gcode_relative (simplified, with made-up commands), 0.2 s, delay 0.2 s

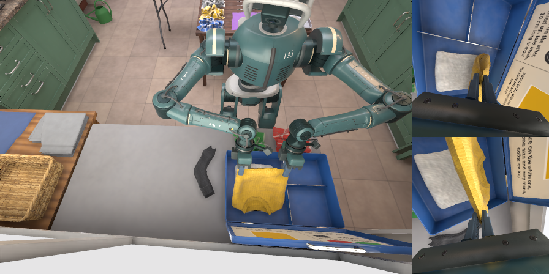R 492 -95 983, 43 -1 -90, 90 -1 43, 7. L 490 83 982, 43 -1 -90, 90 0 43, 8. Base. Camera 722 -189 1725, -46 -7 -89, -6 100 -5

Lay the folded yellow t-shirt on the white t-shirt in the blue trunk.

T1 G91 G1 X-8.2 Y0.4 Z-9.6 A0.0 B0.0 C0.0 S7.3
T2 G91 G1 X-7.7 Y-0.4 Z-9.0 A0.4 B0.3 C0.0 S7.4
